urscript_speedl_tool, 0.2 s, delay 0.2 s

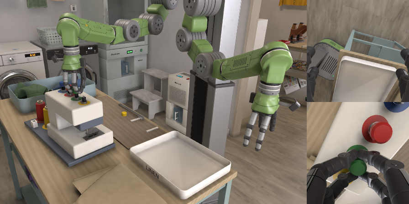R -310 378 1004, 0 100 0, 24 0 97, 0, tips 19 -6 146, 18 5 147, -18 6 146, -18 -6 145. L 349 424 737, 0 100 0, -61 0 -79, 126, tips 18 74 147, 18 -74 147, -18 -74 147, -18 74 147. Base. Camera 1422, 1 39 92, 100 -1 0

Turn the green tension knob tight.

speedl(in_tool([0.004, 0.001, -0.004, 0.00, 0.00, 2.21]), a=5) # right
rq_move(255) # right
set_thumb([0.000, 0.000, 0.000]) # right
set_index([0.000, 0.000, 0.000]) # right
set_middle([0.000, 0.000, 0.000]) # right
set_ring([0.000, 0.000, 0.000]) # right
speedl(in_tool([0.000, 0.000, 0.000, 0.00, 0.00, 0.00]), a=5) # left
rq_move(0) # left
set_thumb([0.000, 0.000, 0.000]) # left
set_index([0.000, 0.000, 0.000]) # left
set_middle([0.000, 0.000, 0.000]) # left
set_ring([0.000, 0.000, 0.000]) # left
set_base([0.000, 0.000, 0.00])
